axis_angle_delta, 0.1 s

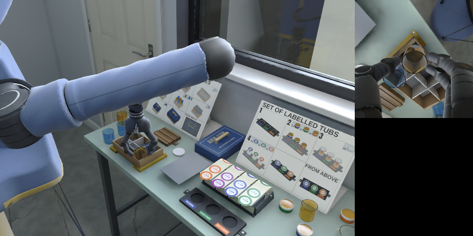R 507 -68 72, 0 -1 -100, -82 57 -1, 56, tips 0 -41 177, 15 38 178, -15 38 178. Base. Camera 37 -1097 931, 46 71 -53, 84 -55 -1

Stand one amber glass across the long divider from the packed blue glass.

position: 0.0 0.0 0.1; rotation: 0.15 -0.97 -0.16 0.1; gripper: 6.2; thumb: 0.0 -0.3 0.0; index: 0.0 0.6 0.0; middle: 0.0 0.3 0.0
base: 0.0 0.0 0.0
